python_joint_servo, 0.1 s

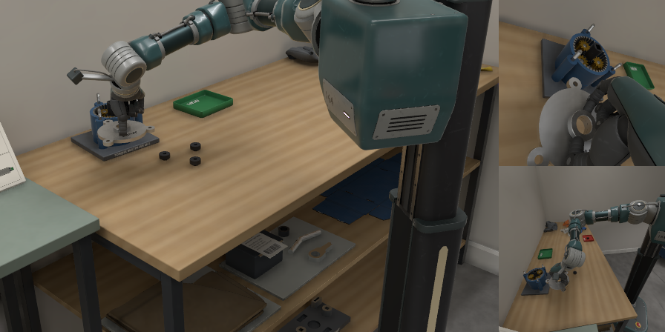R joints 52 77 -67 106 47 -99 122, 434 -472 108, 0 0 -100, -6 -100 0, 21, tips 17 22 107, 17 71 108, 6 45 63, -10 42 56, -22 42 51. Torso joints 743. Base. Camera 514 959 731, -23 -86 -45, -97 26 1
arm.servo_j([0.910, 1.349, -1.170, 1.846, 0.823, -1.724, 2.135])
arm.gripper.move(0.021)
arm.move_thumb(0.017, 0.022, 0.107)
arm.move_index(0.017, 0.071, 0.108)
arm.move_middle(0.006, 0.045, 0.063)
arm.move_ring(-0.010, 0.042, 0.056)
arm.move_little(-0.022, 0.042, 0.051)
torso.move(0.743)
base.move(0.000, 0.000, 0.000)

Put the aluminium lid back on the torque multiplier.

arm.servo_j([0.941, 1.415, -1.129, 1.798, 0.850, -1.689, 2.011])
arm.gripper.move(0.005)
arm.move_thumb(0.018, 0.037, 0.102)
arm.move_index(0.020, 0.055, 0.101)
arm.move_ring(-0.011, 0.042, 0.056)
arm.move_little(-0.021, 0.041, 0.051)
